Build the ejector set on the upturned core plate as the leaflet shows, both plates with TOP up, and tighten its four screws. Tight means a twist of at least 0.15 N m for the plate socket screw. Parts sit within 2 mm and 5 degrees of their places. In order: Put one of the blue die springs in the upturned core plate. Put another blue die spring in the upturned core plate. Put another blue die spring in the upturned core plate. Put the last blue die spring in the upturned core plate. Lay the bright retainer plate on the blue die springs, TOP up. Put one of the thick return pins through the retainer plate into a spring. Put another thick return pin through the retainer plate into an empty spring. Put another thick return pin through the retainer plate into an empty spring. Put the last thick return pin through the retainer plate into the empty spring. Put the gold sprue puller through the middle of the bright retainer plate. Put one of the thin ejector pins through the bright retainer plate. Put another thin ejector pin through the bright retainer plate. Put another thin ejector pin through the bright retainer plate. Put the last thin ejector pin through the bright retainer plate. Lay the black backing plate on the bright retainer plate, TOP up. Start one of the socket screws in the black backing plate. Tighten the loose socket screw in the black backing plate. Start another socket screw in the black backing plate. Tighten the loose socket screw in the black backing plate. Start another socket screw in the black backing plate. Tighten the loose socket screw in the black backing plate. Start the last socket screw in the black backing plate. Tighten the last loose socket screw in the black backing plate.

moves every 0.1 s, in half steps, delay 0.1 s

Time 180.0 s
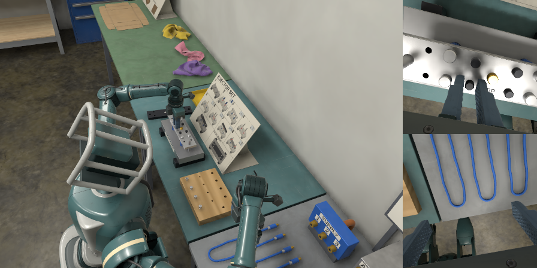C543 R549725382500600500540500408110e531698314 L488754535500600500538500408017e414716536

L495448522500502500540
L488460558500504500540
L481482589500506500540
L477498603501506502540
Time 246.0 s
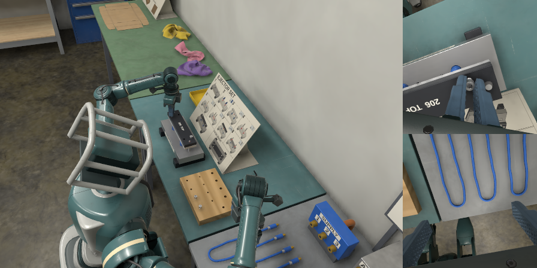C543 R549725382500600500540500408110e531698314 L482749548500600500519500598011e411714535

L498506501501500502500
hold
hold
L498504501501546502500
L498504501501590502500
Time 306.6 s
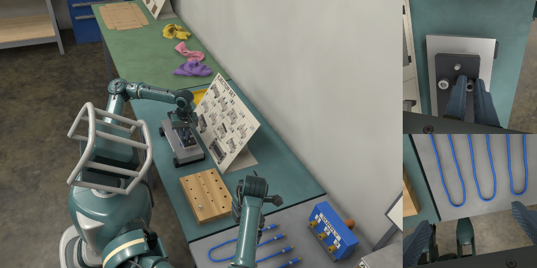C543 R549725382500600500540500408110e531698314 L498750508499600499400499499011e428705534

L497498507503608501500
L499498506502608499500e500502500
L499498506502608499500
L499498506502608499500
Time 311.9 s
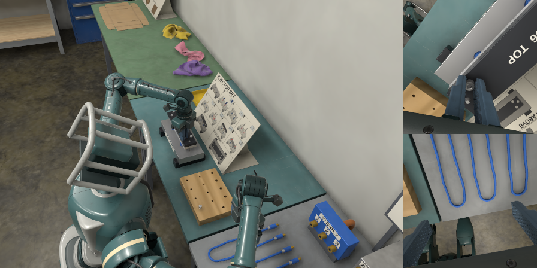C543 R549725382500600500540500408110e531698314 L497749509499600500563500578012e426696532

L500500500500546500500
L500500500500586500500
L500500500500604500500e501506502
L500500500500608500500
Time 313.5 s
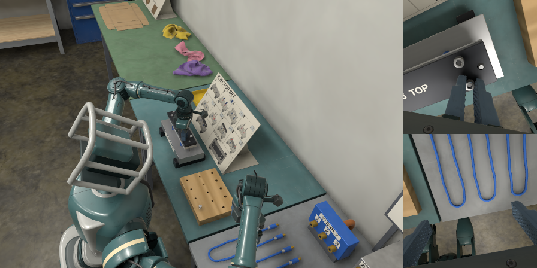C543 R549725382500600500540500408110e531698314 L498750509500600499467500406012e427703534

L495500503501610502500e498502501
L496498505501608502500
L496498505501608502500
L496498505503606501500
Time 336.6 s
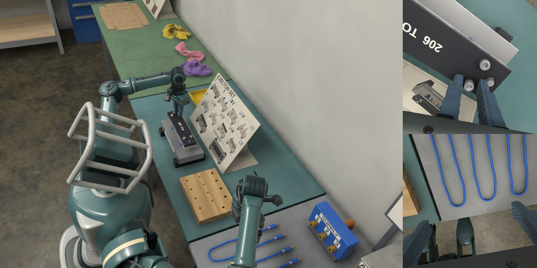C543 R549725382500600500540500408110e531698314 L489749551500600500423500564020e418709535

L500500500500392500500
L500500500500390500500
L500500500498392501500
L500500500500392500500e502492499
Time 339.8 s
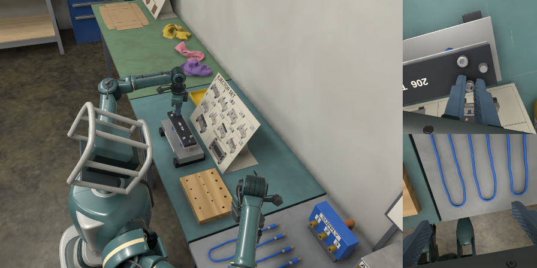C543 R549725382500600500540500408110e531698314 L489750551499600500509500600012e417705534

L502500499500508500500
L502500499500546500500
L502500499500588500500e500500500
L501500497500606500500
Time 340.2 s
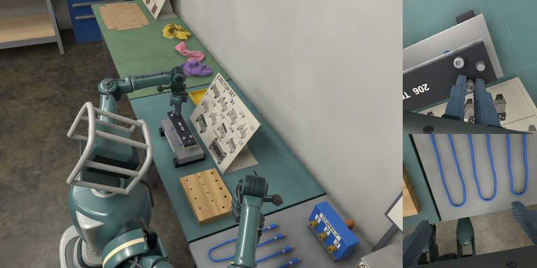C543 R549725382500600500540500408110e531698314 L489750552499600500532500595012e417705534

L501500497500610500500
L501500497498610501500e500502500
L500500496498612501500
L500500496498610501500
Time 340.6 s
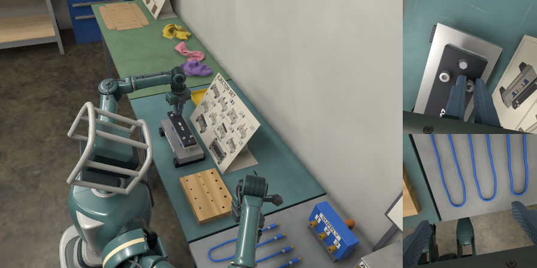C543 R549725382500600500540500408110e531698314 L489750552500600501595500532012e417706534

L497500495498610501500e500500500
L497500495498610501500
L497500495498610501500
L497500495498610501500
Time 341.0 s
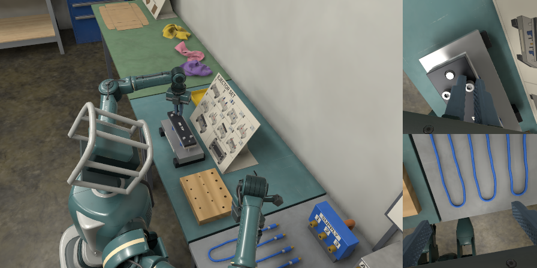C543 R549725382500600500540500408110e531698314 L490750552500600500588500453012e417707534

L495498496499612503500e500498500
L495498496499610503500
L495498496499610503500
L493498497499610503500
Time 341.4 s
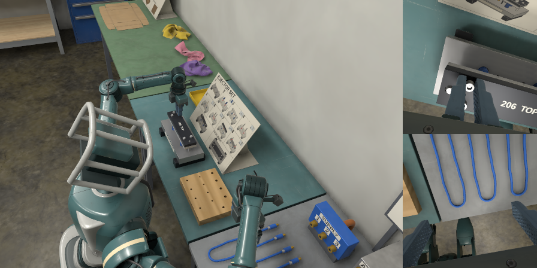C543 R549725382500600500540500408110e531698314 L490750552500600500535500406012e418707535

L493498497499612503500e500500500
L492498498501610502500
L493498500501610502500
L493498500501610502500e500500500
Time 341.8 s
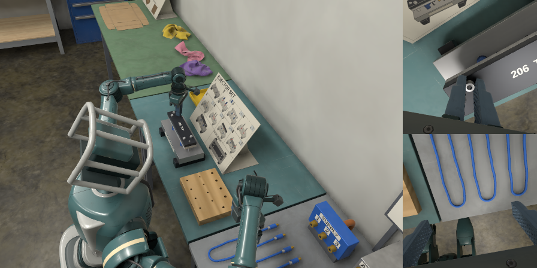C543 R549725382500600500540500408110e531698314 L490750551501600500455500411012e418708535

L494498502501610502500
L494498502501608502500
L494498502501610502500
L495498503501610502500e500500500
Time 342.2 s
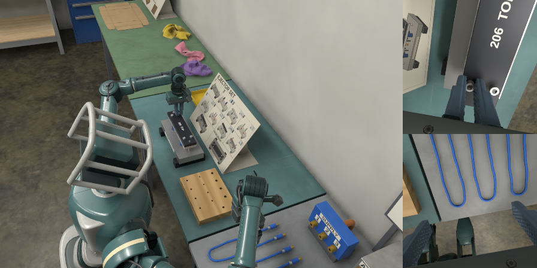C543 R549725382500600500540500408110e531698314 L490750551500600499402500483012e418709535

L497498502501608502500
L497498502503608501500
L497498502502610499500e497498499
L497498502500610500500
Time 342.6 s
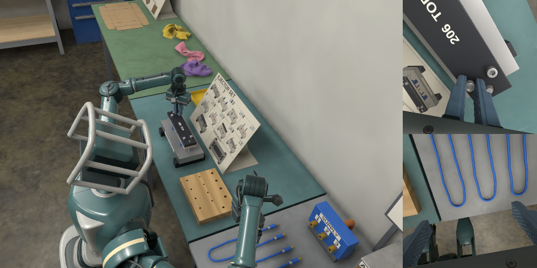C543 R549725382500600500540500408110e531698314 L489750551499600499414500551012e418709535

L498498501500602500500
L498498501500564500500
hold
L500498500
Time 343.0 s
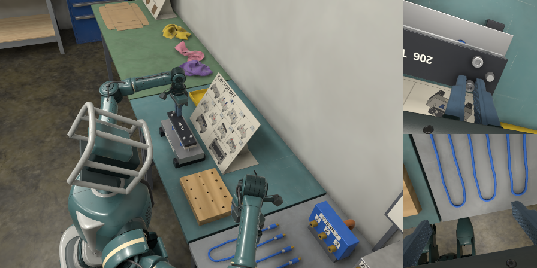C543 R549725382500600500540500408110e531698314 L489750551499600499457500591012e418709535

L500498500500500500500
hold
L500498500500500500510
L500498500500500500508
hold
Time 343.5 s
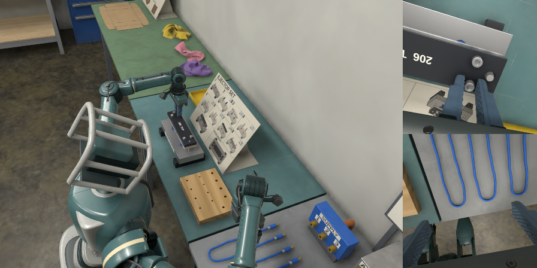C543 R549725382500600500540500408110e531698314 L489750551499600499458500591021e418709535

hold
L500500500500492500500
L500500500500454500500
L500500500500414500500e499494498
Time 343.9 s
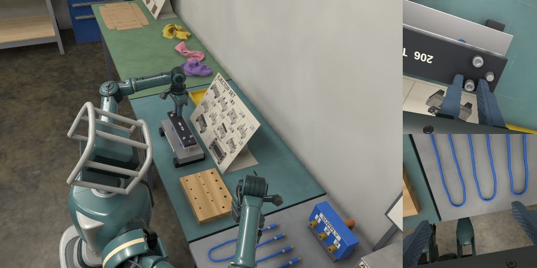C543 R549725382500600500540500408110e531698314 L489749551499600499445500583020e418709535

L500500500500396500500
L500500500500392500500
L500500500500392500500
L500500500500392500500e499494498
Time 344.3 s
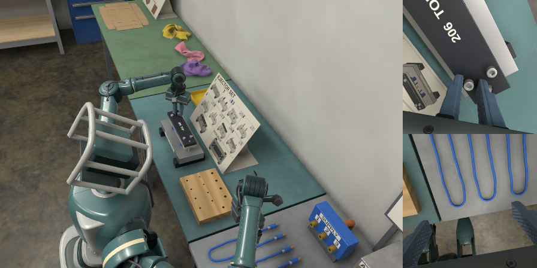C543 R549725382500600500540500408110e531698314 L489750551500600499404500528020e418709535

L500500500500392500500
L500500500500392500500
L500500500498390501500
L500500500498392501500e502492499
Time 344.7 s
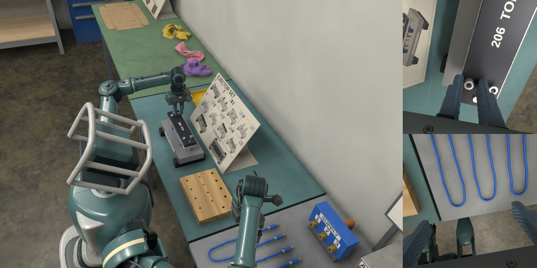C543 R549725382500600500540500408110e531698314 L489750551500600500414500449020e418708535

L500500500501392502500
L500500500501392502500
L500502500500392500500
L500500500500390500500e499494498
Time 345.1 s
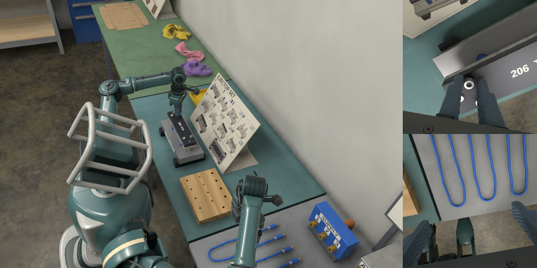C543 R549725382500600500540500408110e531698314 L489750551499600500479499402020e418707535

L498498501500392500500
L500498500500392500500
L500502500500392500500
L500500500500390500500e499494498
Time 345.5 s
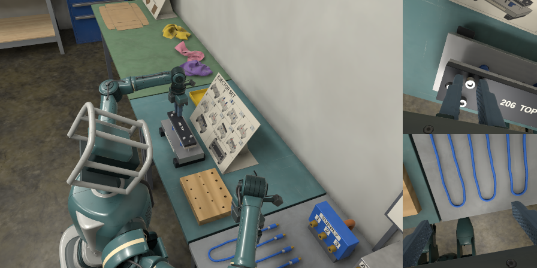C543 R549725382500600500540500408110e531698314 L489750551499600500565500424020e418707535

L500500500500392500500
L500498500500392500500
L500500500500392500500e496494498
L500500500500390500500
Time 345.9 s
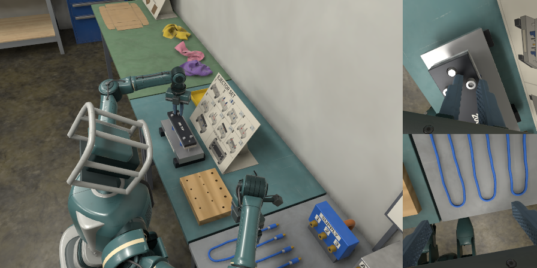C543 R549725382500600500540500408110e531698314 L489749551499600499599501486020e418706534

L500500500500392500500
L500502500500392500500
L500500500500392500500e499494498
L500500500500390500500
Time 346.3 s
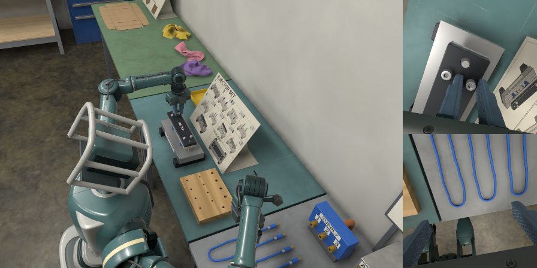C543 R549725382500600500540500408110e531698314 L489750551499600499578501563020e417706534

L500500500500392500500
L500500500500398500500
L500500500500436500500
hold
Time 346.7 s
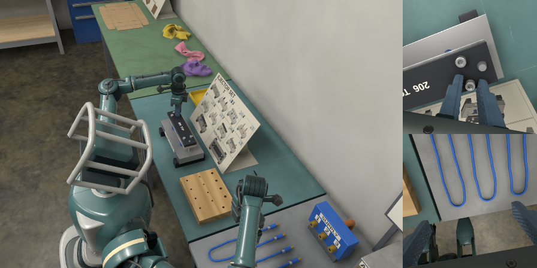C543 R549725382500600500540500408110e531698314 L489750551499600499511501599020e417705534

hold
L500500500501500502500
hold
L500500500500500500500
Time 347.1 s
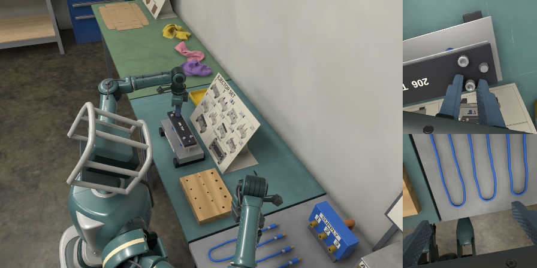C543 R549725382500600500540500408110e531698314 L489750551499600500510500600020e418705534

L500500500500500500480
hold
hold
hold
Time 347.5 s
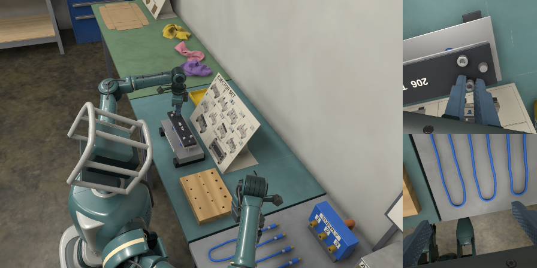C543 R549725382500600500540500408110e531698314 L489750551499600500510500600012e418705534

L499500498500508500500e496494498
L499500498499546498500e497496499
L499500498500586500500
L499500498500606500500
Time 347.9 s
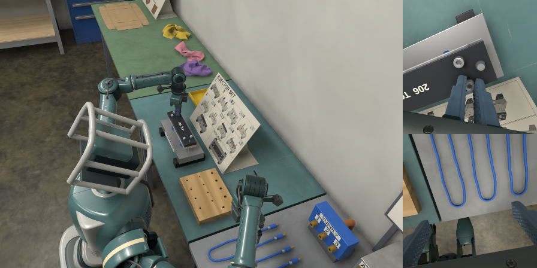C543 R549725382500600500540500408110e531698314 L489750551499600500533500595011e417705534

L499500498498610501500
L499500498498610501500e500500500
L498498497498610501500
L498498497498610501500
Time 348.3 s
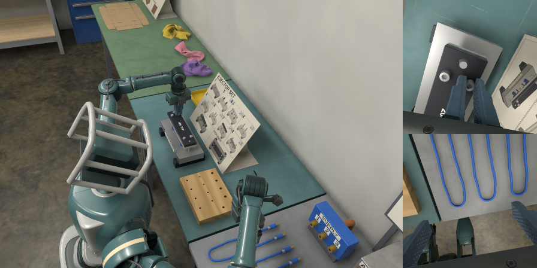C543 R549725382500600500540500408110e531698314 L490750552500600500591500541011e417706534

L498498497498610501500e500502500
L498498497498610501500
L497498495498610501500
L495498496498610501500e497500499
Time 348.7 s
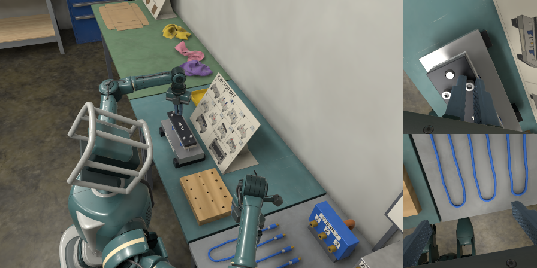C543 R549725382500600500540500408110e531698314 L490750552500600500588500452011e418707535

L495498496498610501500
L495498496501610502500
L495498496501610502500
L493498497499610503500e500498500
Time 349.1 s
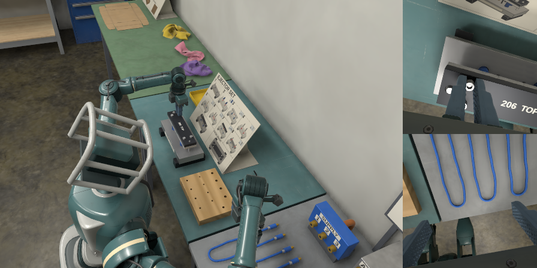C543 R549725382500600500540500408110e531698314 L490750551500600500535500406011e418707535

L494498499499610503500
L494498499499608503500
L494498499499610503500
L494498499501610502500e500500500
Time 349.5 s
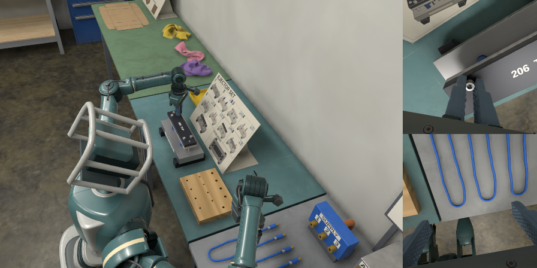C543 R549725382500600500540500408110e531698314 L490750551500600499446500416011e418708535

L494498499501610502500
L496498500501610502500
L496498500500610500500e500500500
L496498500500610500500
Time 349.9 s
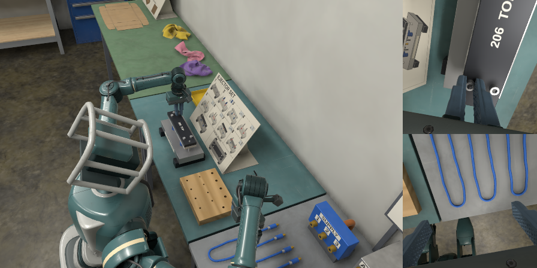C543 R549725382500600500540500408110e531698314 L490750551500600500404500472011e418708535

L496498500501610502500
L497498502501610502500
L497498502500608500500e500498500
L498498501500608500500
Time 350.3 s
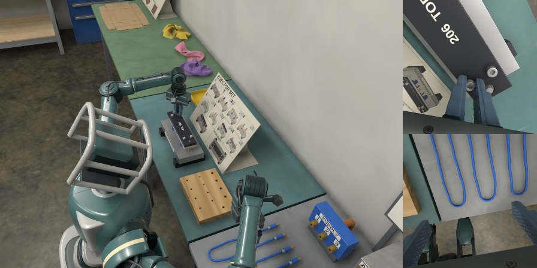C543 R549725382500600500540500408110e531698314 L489750551499600499420500560011e418709535

L498498501500602500500
L498498501500566500500
hold
hold
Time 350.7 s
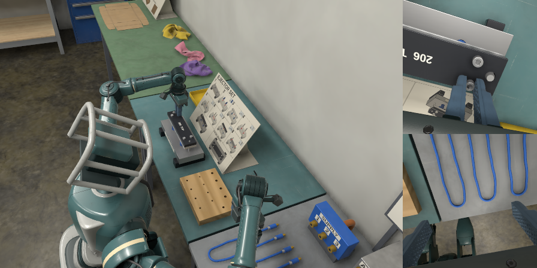C543 R549725382500600500540500408110e531698314 L489750551499600499458500591011e418709535

hold
L500498500500500500510
L500498500500500500509
hold
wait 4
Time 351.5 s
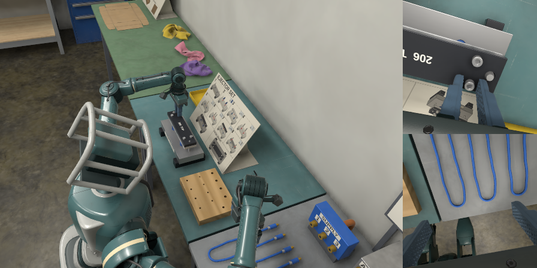C543 R549725382500600500540500408110e531698314 L489750551499600500458500591020e418709535

hold
L500500500500476500500
L500500500500432500500e499494498
L500500500500402500500
L500498500500392500500
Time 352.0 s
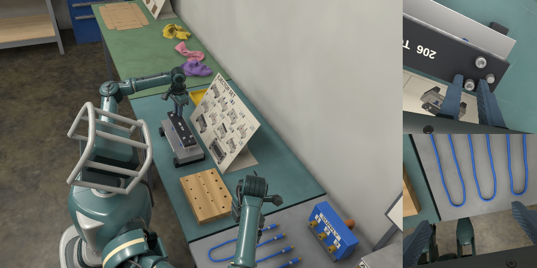C543 R549725382500600500540500408110e531698314 L489750551499600499438500578020e418709535

L498500501500390500500
L500502500500390500500e499492498
L499500498500392500500
L499500498500392500500
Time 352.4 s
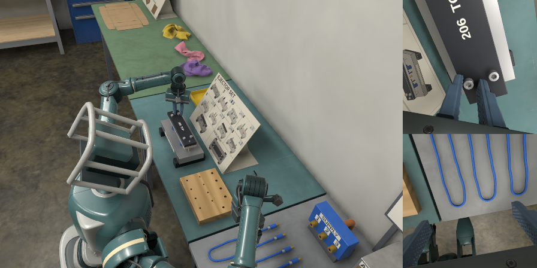C543 R549725382500600500540500408110e531698314 L489750551500600500400500507020e418708535

L500500500500392500500
L500500500498392501500
L500500500498392501500e502492499
L500500500500392500500
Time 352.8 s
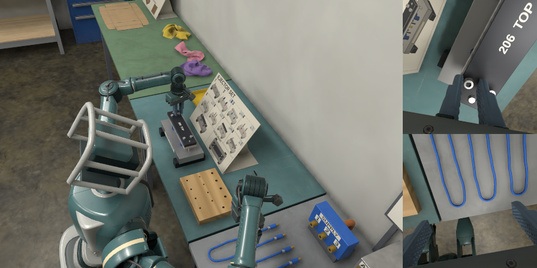C543 R549725382500600500540500408110e531698314 L489750551499600499434499425020e418708535

L500500500501392502500
L500500500500392500500
L501500502500390500500e499494498
L500500500500392500500
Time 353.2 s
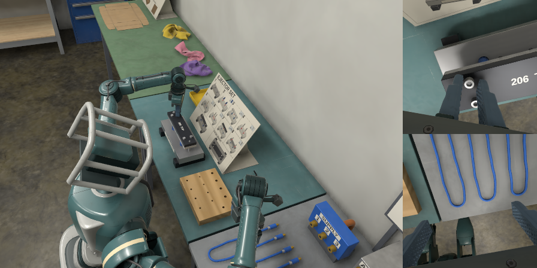C543 R549725382500600500540500408110e531698314 L489749551499600500499500400020e418708535

L500498500500392500500
L500500500500392500500e499496498
L500500500500392500500
L500500500500392500500
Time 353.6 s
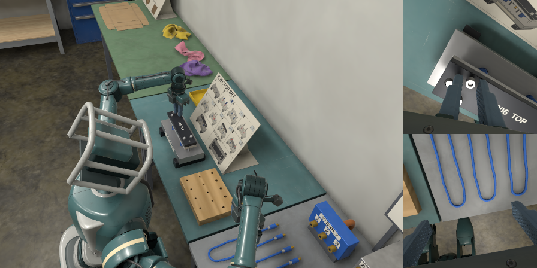C543 R549725382500600500540500408110e531698314 L489750551499600500579501439020e418706534

L500500500500392500500e500498500
L500500500500392500500
L500500500500392500500e499494498
L498502501500392500500
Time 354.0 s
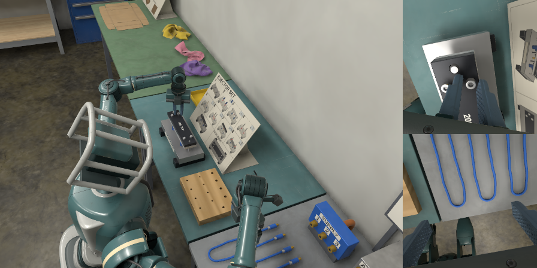C543 R549725382500600500540500408110e531698314 L489749551499600500600501506020e418706534

L500500500500392500500
L500500500500390500500e499494498
L500500500500392500500
L500498500500392500500
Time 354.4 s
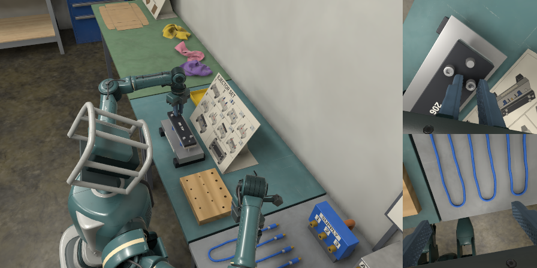C543 R549725382500600500540500408110e531698314 L489750551499600499563501577020e418705534

L500500500500416500500
L500500500502460499500
hold
L500500500500500500500
